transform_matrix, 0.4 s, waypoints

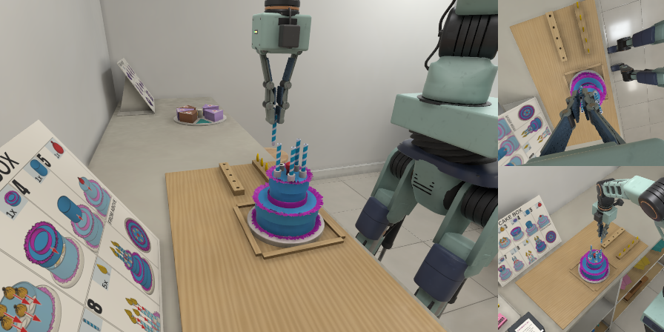R 472 -35 243, 1 -1 -100, -100 2 -1, 7. Base. Camera 708 508 383, -29 -87 -40, -95 31 2
matrix: -0.016 -1.000 0.008 0.472 -1.000 0.016 -0.006 -0.035 0.006 -0.008 -1.000 0.243; gripper: 0.007
base: 0.000 0.000 0.000

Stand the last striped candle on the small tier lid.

matrix: -0.007 -1.000 -0.004 0.466 -1.000 0.007 -0.003 -0.001 0.003 0.004 -1.000 0.218; gripper: 0.005
